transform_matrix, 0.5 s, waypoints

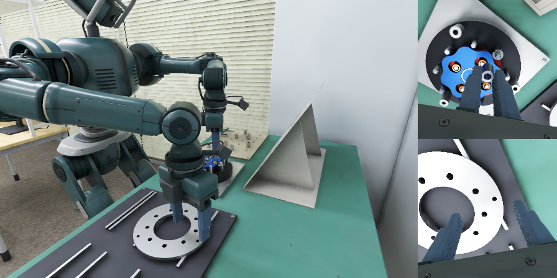R 576 -284 54, 0 0 -100, 97 -26 0, 65. L 498 -7 94, 0 0 -100, 39 -92 0, 15. Base. Camera 780 -574 363, -44 82 -35, 89 46 -3
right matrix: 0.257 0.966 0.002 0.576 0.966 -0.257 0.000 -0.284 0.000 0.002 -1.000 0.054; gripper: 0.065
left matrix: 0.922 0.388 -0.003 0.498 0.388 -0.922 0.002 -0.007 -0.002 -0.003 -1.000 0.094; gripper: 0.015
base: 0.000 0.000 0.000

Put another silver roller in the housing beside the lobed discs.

left matrix: 0.907 0.421 0.000 0.498 0.421 -0.907 -0.001 -0.045 -0.001 0.001 -1.000 0.089; gripper: 0.008
